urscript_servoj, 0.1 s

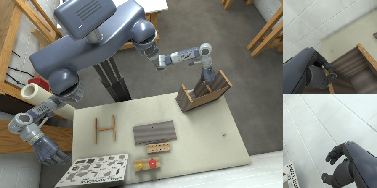R joints -50 -47 127 124 102 -82 -37, 297 -411 1335, 52 -1 -86, 82 27 50, 30, tips 15 24 124, 23 69 125, 6 69 126, -10 40 66, -21 39 59. L joints 84 26 -32 95 48 -96 -53, 367 472 1111, 1 -1 -100, -97 25 -1, 0, tips 16 -38 125, 16 -56 126, 6 -44 65, -10 -42 58, -22 -42 52. Torso joints 821. Base. Camera 536 -85 2031, -36 18 -91, 59 80 -8
servoj([-0.8660, -0.8153, 2.2226, 2.1639, 1.7837, -1.4255, -0.6517]) # right
rq_move(176) # right
set_thumb([0.015, 0.024, 0.124]) # right
set_index([0.023, 0.069, 0.125]) # right
set_middle([0.006, 0.069, 0.126]) # right
set_ring([-0.010, 0.040, 0.066]) # right
set_little([-0.021, 0.039, 0.059]) # right
servoj([1.4694, 0.4538, -0.5548, 1.6605, 0.8419, -1.6789, -0.9182]) # left
rq_move(255) # left
set_thumb([0.016, -0.038, 0.125]) # left
set_index([0.016, -0.056, 0.126]) # left
set_middle([0.006, -0.044, 0.065]) # left
set_ring([-0.010, -0.042, 0.058]) # left
set_little([-0.022, -0.042, 0.052]) # left
set_torso([0.821])
set_base([0.000, 0.000, 0.0000])

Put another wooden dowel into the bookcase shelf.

rq_move(175) # right
set_thumb([0.015, 0.025, 0.124]) # right
servoj([1.5103, 0.4913, -0.5203, 1.5336, 0.8512, -1.6539, -1.0307]) # left
set_thumb([0.017, -0.047, 0.122]) # left
set_index([0.017, -0.049, 0.123]) # left
set_little([-0.021, -0.041, 0.053]) # left
set_base([0.000, 0.000, -0.0001])
